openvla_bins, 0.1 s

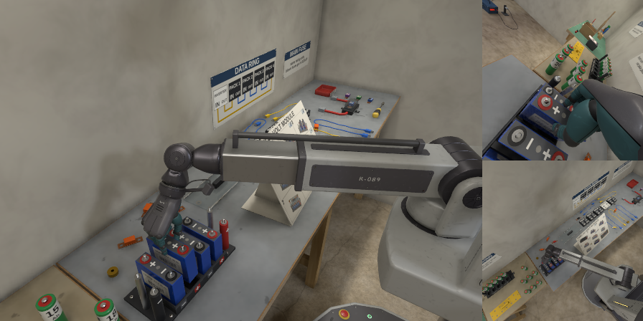R -179 213 798, 6 78 63, -55 55 -63, 10, tips 13 26 121, 15 70 123, 7 32 70, -8 29 64, -17 31 57. Base. Camera 762, 0 -83 -55

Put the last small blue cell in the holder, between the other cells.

128 128 128 128 128 128 0 128 128 128 128 128 128 128 128 128 128 128 128 128 128 128 128 128 128
